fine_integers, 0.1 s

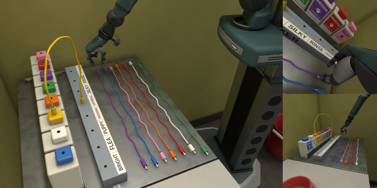R 672 -156 100, -9 -16 -98, 100 -2 -9, 15, tips 15 26 125, 15 68 126, 6 44 74. Base. Camera 636 862 726, -13 -76 -64, -99 16 1
67151,-15594,10018,21951,21605,-2691,1475,1521,2587,12463,1546,6755,12556,638,4369,7399,0,0,0

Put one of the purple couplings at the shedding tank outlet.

67550,-17640,9151,20307,22899,-4429,1477,1523,2598,12463,1533,6726,12554,633,4370,7411,-2,0,1
